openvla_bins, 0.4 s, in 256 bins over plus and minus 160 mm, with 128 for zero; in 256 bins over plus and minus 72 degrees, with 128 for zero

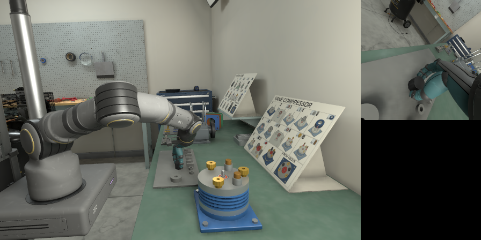R -5 175 847, 4 98 20, -32 -18 93, 38, tips 12 15 105, 20 65 105, 6 65 105. Base. Camera 368, -4 -98 -20

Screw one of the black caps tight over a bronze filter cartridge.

128 128 128 128 128 128 43 128 131 127 128 125 128 128 124 128 128 128 128
